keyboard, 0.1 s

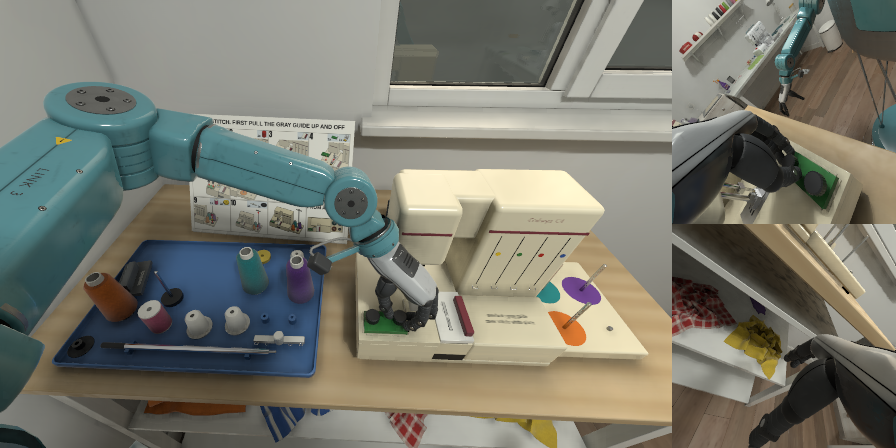R 432 655 20, 0 100 0, 38 0 93, 96, tips 15 -12 123, 21 106 124, 4 106 125. L 104 418 245, 0 100 0, -89 0 45, 15, tips 17 -31 124, 23 -62 125, 5 -61 125. Base. Head 22 42. Camera 1333, 0 67 74, 100 0 0

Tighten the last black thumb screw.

L> q5 z2 index 0 -1 0 middle 0 -1 0
